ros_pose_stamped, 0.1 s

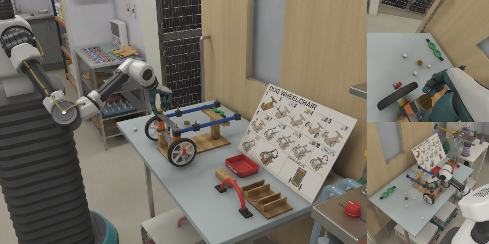R 480 -357 168, -1 -1 -100, 87 49 -1, 35, tips 15 21 124, 24 72 125, 6 72 125, -10 41 63, -22 39 57. Base. Camera 0 -1630 734, 38 82 -42, 90 -44 -5
pose: {position: {x: 0.4798, y: -0.3571, z: 0.1684}, orientation: {x: -0.504, y: -0.864, z: 0.006, w: 0.001}}
gripper: {position: 0.0352}
thumb: {thumb_x: 0.0150, thumb_y: 0.0214, thumb_z: 0.1243}
index: {index_x: 0.0235, index_y: 0.0716, index_z: 0.1254}
middle: {middle_x: 0.0061, middle_y: 0.0716, middle_z: 0.1252}
ring: {ring_x: -0.0098, ring_y: 0.0406, ring_z: 0.0629}
little: {little_x: -0.0217, little_y: 0.0390, little_z: 0.0566}
base: {forward: 0.0000, left: 0.0000, turn_left: 0.000}

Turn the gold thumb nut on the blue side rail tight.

pose: {position: {x: 0.4809, y: -0.3577, z: 0.1698}, orientation: {x: -0.284, y: -0.959, z: 0.000, w: 0.003}}
gripper: {position: 0.0314}
thumb: {thumb_x: 0.0150, thumb_y: 0.0254, thumb_z: 0.1243}
index: {index_x: 0.0235, index_y: 0.0686, index_z: 0.1254}
middle: {middle_x: 0.0061, middle_y: 0.0686, middle_z: 0.1252}
ring: {ring_x: -0.0098, ring_y: 0.0406, ring_z: 0.0659}
little: {little_x: -0.0207, little_y: 0.0390, little_z: 0.0596}
base: {forward: -0.0001, left: 0.0000, turn_left: 0.000}
